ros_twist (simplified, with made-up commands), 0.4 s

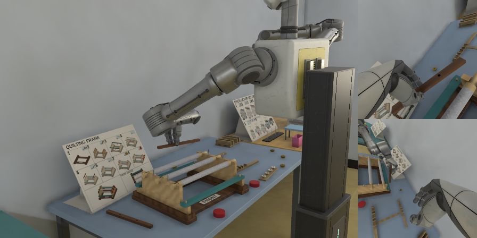R 534 -427 533, -1 0 -100, 77 64 -1, 31, tips 15 27 134, 25 74 136, 6 74 136, -11 74 131. L 647 34 220, 0 0 -100, -95 30 0, 13, tips 16 -35 134, 25 -65 136, 6 -65 135, -11 -64 131. Base. Camera -598 1245 739, 69 -69 -22, -71 -70 -3

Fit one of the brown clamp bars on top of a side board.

right_twist: {linear: {x: 0.000, y: 0.000, z: 0.000}, angular: {x: 0.00, y: 0.00, z: 0.00}}
right_gripper: {position: 0.031}
right_thumb: {thumb_x: 0.000, thumb_y: 0.000, thumb_z: 0.000}
right_index: {index_x: 0.000, index_y: 0.000, index_z: 0.000}
right_middle: {middle_x: 0.000, middle_y: 0.000, middle_z: 0.000}
right_ring: {ring_x: 0.000, ring_y: 0.000, ring_z: 0.000}
left_twist: {linear: {x: -0.013, y: -0.011, z: 0.005}, angular: {x: 0.00, y: 0.00, z: -0.11}}
left_gripper: {position: 0.000}
left_thumb: {thumb_x: 0.000, thumb_y: 0.000, thumb_z: 0.000}
left_index: {index_x: 0.000, index_y: 0.000, index_z: 0.000}
left_middle: {middle_x: 0.000, middle_y: 0.000, middle_z: 0.000}
left_ring: {ring_x: 0.000, ring_y: 0.000, ring_z: 0.000}
cmd_vel: {linear: {x: 0.000, y: 0.000}, angular: {z: 0.000}}
